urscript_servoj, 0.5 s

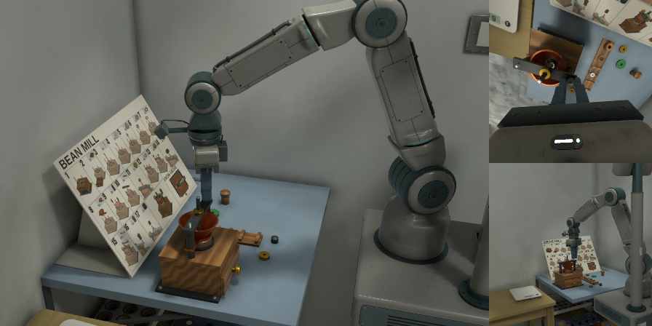R joints -23 17 -7 105 3 59 -8, 503 137 182, 0 0 -100, 39 -92 0, 17. Torso joints 431. Camera 169 1090 767, 23 -86 -46, -97 -26 1
servoj([-0.4039, 0.2892, -0.1278, 1.8293, 0.0465, 1.0232, -0.1411])
rq_move(216)
set_torso([0.431])

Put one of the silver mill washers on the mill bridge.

servoj([-0.4023, 0.2987, -0.1264, 1.8439, 0.0482, 0.9995, -0.1428])
rq_move(255)
